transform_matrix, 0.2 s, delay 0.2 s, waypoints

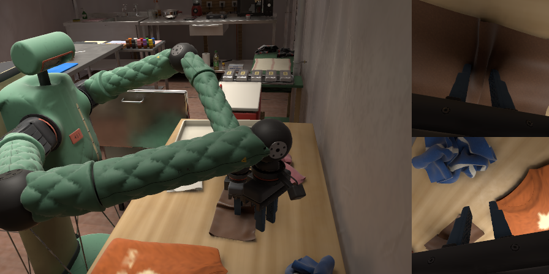R 857 -568 222, 0 0 -100, -65 -76 0, 28. L 795 -267 14, 0 0 -100, -17 -99 0, 29. Base. Camera 799 -1165 746, -10 88 -46, 99 9 -4
right matrix: 0.759 -0.651 0.001 0.857 -0.651 -0.759 0.001 -0.568 0.000 -0.001 -1.000 0.222; gripper: 0.028
left matrix: 0.986 -0.167 0.004 0.795 -0.167 -0.986 -0.001 -0.267 0.004 0.001 -1.000 0.014; gripper: 0.029
base: 0.000 0.000 0.000

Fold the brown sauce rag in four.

right matrix: 0.759 -0.651 0.000 0.857 -0.651 -0.759 0.000 -0.568 -0.001 0.000 -1.000 0.222
left matrix: 0.986 -0.168 0.002 0.794 -0.168 -0.986 -0.001 -0.267 0.002 0.001 -1.000 0.010; gripper: 0.024
